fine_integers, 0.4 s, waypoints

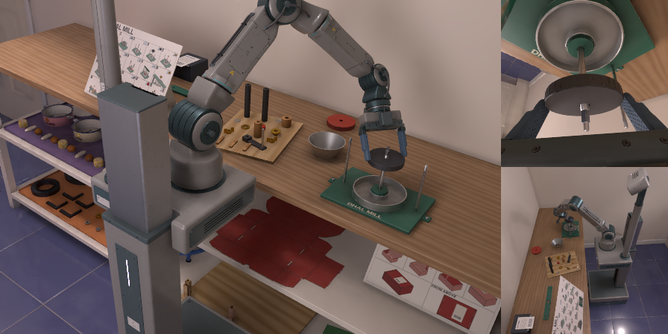R 428 -387 152, -41 -50 -76, 76 -65 1, 100. Base. Camera -876 -844 929, 69 49 -53, 60 -80 4
42831,-38681,15200,24517,11351,-8959,10025,0,0,0

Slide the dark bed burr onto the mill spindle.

42787,-38535,9584,24486,11334,-9010,9028,-8,0,-3
